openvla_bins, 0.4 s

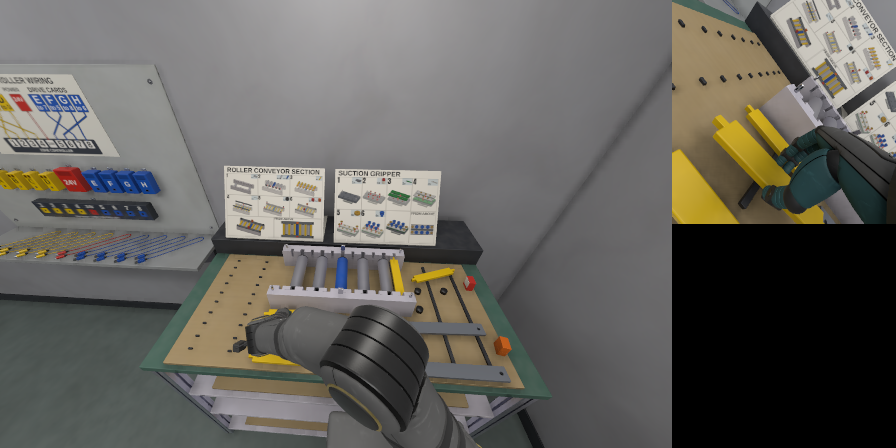R -148 314 658, 8 80 60, -1 -60 80, 25, tips 13 20 104, 17 58 105, 4 58 105. Base. Camera 715, 0 -80 -60

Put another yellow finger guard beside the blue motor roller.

157 78 126 128 82 98 32 128 128 128 128 128 128 128 128 128 128 128 128
